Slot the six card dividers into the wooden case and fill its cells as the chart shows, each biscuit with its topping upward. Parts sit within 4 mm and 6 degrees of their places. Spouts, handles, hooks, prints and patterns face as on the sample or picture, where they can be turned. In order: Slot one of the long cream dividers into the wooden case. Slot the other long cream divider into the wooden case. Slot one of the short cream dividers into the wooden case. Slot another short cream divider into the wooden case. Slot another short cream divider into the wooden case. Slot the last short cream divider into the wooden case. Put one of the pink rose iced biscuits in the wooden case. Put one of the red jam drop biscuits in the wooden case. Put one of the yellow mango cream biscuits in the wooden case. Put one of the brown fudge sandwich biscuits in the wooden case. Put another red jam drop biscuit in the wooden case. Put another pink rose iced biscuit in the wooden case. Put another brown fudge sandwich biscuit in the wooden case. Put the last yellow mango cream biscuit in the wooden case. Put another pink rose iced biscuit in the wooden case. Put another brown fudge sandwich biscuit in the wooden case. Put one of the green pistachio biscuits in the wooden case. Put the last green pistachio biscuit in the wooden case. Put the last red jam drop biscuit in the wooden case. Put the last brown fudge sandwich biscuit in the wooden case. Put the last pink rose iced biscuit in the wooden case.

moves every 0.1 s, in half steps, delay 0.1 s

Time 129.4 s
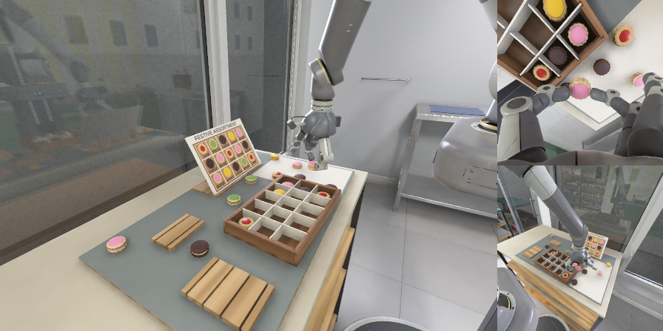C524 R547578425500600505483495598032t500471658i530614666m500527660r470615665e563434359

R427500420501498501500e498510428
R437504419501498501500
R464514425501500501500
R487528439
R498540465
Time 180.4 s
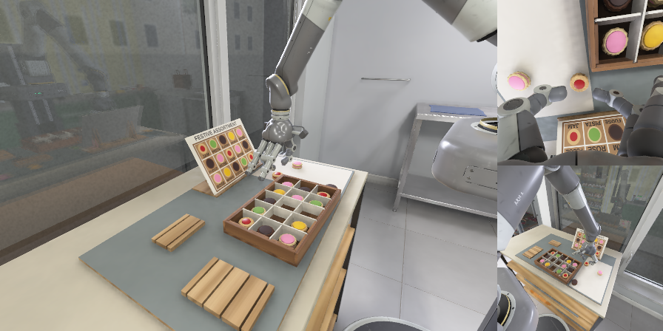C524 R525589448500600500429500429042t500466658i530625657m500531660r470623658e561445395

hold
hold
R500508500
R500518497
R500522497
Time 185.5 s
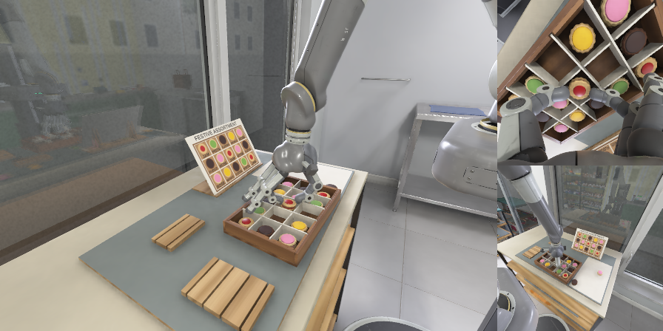C524 R526589391493600498402493482032t500470658i530614666m500526660r470613667e564433363

R500500500
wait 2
Rt500501500m500499500r500503498
R500498500t500501500m500499500r500501500
R500496500t500498500m500502500
R500494500t500497500m500503500
R501488501t500495500m500505500r500499501
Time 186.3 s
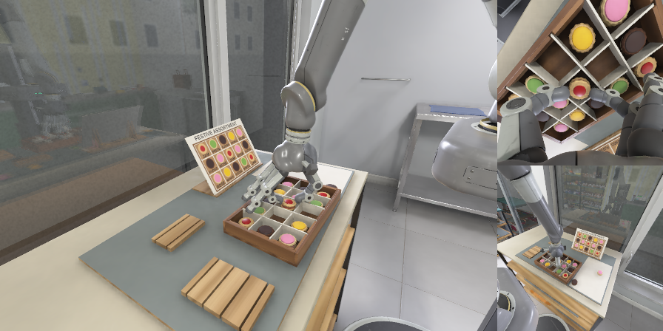C524 R525589391493600498402493482033t500470658i530614666m500526660r470613667e565432362

R506480503500502500500i500506496m500505500r500506496
R519476513500510500500t500498500i500508494r500508493
R531478525501518499500i500508493r500507494
R544484538500526497500i500505496
R551490542500534497500i500505496
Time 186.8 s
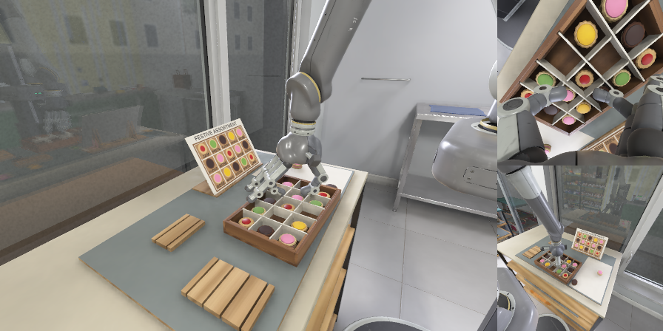C524 R530584395493600499401493492043t500466658i530619662m500532660r470617664e570428362

R554496545500536497500i500503497r500505496
R554498545500534497500i500504497r500505496
R554500545499534496500r500505496
R556500546499536496500r500505496e497502511
R554502545500536497500e496502513
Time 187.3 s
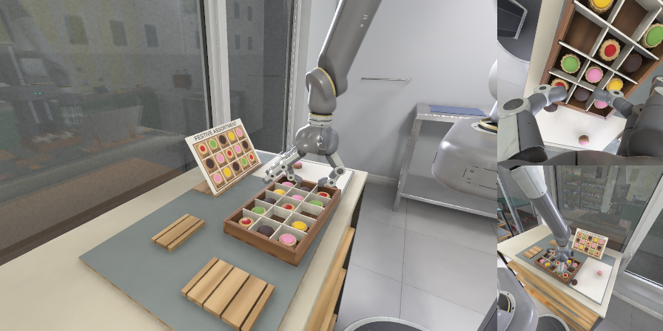C524 R546583407496600500403496526043t500466658i530624657m500532660r470622660e572427367

R553504543501534496500e497504520
R554506545499534496500e497506525
R554510545499534496500
R547516538500530497500
R537520531500526497500
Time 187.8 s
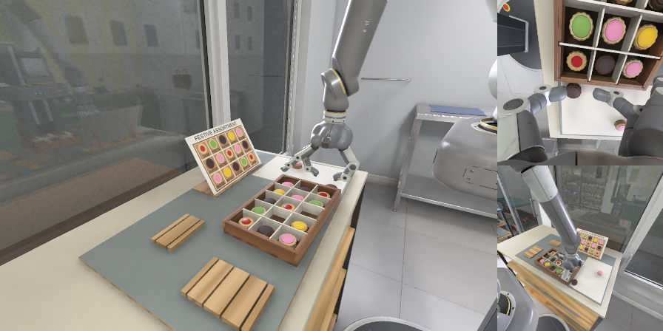C524 R561585419499600500417499556043t500466658i530624657m500532660r470625657e571429375

R524522521499516499500
R514522511500506500500
R507514504
hold
hold
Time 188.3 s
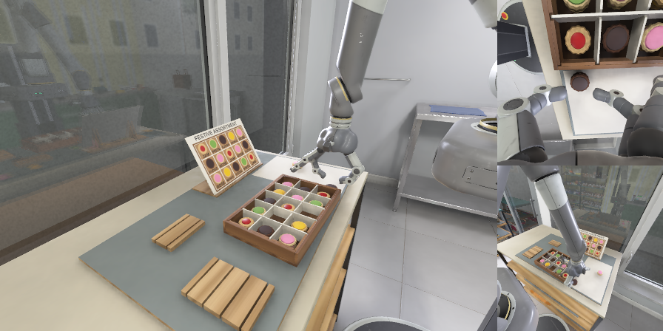C524 R566589423500600500423500564043t500466658i530624657m500532660r470625657e569431381

R499508499
R499518499
R499522499
R499520499
R500516500
